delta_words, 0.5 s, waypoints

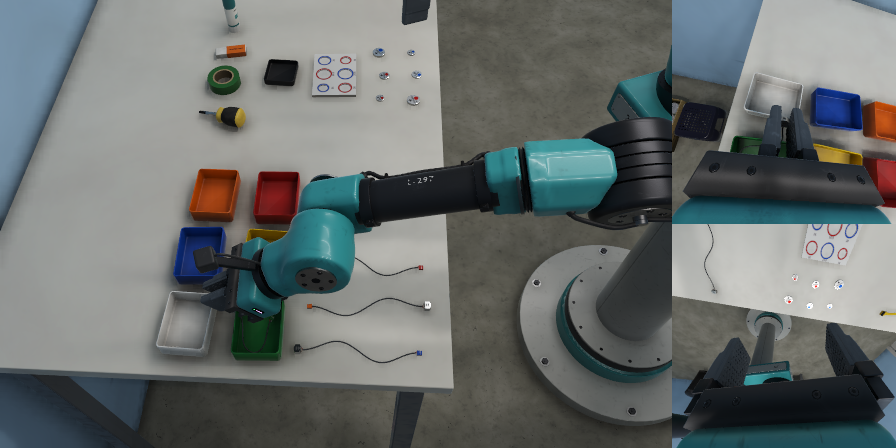R 78 596 806, 0 100 0, -30 0 95, 94. L -196 763 381, -80 60 2, 1 -1 100, 11. Camera 849, -3 84 54, 100 4 0

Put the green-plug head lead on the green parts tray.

R right 0 L right 25 down 28 tipright 11 close 11
